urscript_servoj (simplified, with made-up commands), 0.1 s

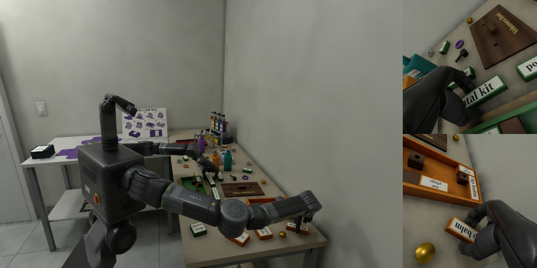R joints 66 65 -52 43 101 -65 -52, 528 -614 24, 0 0 -100, 94 34 0, 38, tips 15 20 125, 24 73 126, 6 73 126, -10 40 66, -21 39 60. L joints 77 13 -77 78 52 -64 35, 574 -57 23, 0 0 -100, -85 53 0, 39, tips 15 -20 125, 24 -74 126, 7 -74 125, -10 -41 66, -21 -39 59. Torso joints 269. Base. Camera -330 -857 719, 68 66 -32, 69 -72 0
right: servoj([1.1494, 1.1317, -0.9082, 0.7522, 1.7627, -1.1367, -0.9066])
right: rq_move(153)
right: set_thumb([0.015, 0.020, 0.125])
right: set_index([0.024, 0.073, 0.126])
right: set_middle([0.006, 0.073, 0.126])
right: set_ring([-0.010, 0.040, 0.066])
right: set_little([-0.021, 0.039, 0.060])
left: servoj([1.3405, 0.2186, -1.3514, 1.3687, 0.9060, -1.1114, 0.6111])
left: rq_move(152)
left: set_thumb([0.015, -0.020, 0.125])
left: set_index([0.024, -0.074, 0.126])
left: set_middle([0.007, -0.074, 0.125])
left: set_ring([-0.010, -0.041, 0.066])
left: set_little([-0.021, -0.039, 0.059])
set_torso([0.269])
set_base([0.000, 0.000, 0.0000])

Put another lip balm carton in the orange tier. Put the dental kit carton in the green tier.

right: servoj([1.1504, 1.1312, -0.9084, 0.7518, 1.7621, -1.1368, -0.9067])
right: rq_move(174)
right: set_thumb([0.015, 0.026, 0.125])
right: set_index([0.024, 0.068, 0.126])
right: set_middle([0.006, 0.067, 0.126])
left: servoj([1.3406, 0.2176, -1.3515, 1.3668, 0.9059, -1.1110, 0.6105])
left: rq_move(173)
left: set_thumb([0.015, -0.026, 0.125])
left: set_index([0.024, -0.068, 0.126])
left: set_middle([0.007, -0.069, 0.125])
left: set_ring([-0.010, -0.040, 0.065])
set_base([0.000, 0.000, 0.0002])
